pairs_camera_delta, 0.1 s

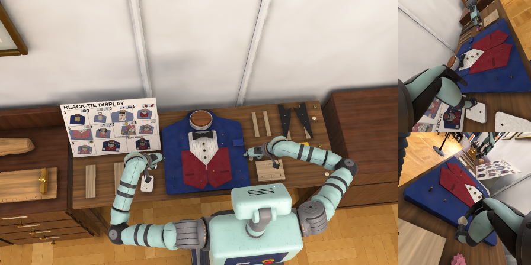R 246 123 1974, -8 38 92, -98 -17 -1, 7, tips 15 25 90, 15 52 92, 5 37 54. L -186 143 1855, -3 40 91, -72 62 -30, 21, tips 13 -16 105, 13 -62 106, 6 -36 62. Base. Camera 2761, 3 -40 -91

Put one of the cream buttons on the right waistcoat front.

R: position x=-48 y=+19 z=-10 rotation rx=+0.2 ry=-2.5 rz=-5.7 grip=-7 thumb thumb_x=+0 thumb_y=+2 thumb_z=-1 index index_x=+0 index_y=-4 index_z=-2 middle middle_x=+0 middle_y=-1 middle_z=+1 | L: grip=+1 thumb thumb_x=+0 thumb_y=+0 thumb_z=+0 index index_x=+0 index_y=+0 index_z=+0 middle middle_x=+0 middle_y=+0 middle_z=+0 | base forward=+0 left=+0 turn_left=+0.0
